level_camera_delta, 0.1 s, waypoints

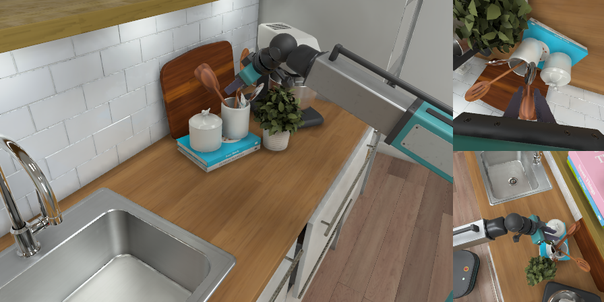R 31 439 1055, -46 66 59, -61 25 -75, 30. Camera 692, 1 55 84, 100 -3 0

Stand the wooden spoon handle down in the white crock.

R523466469500500501540
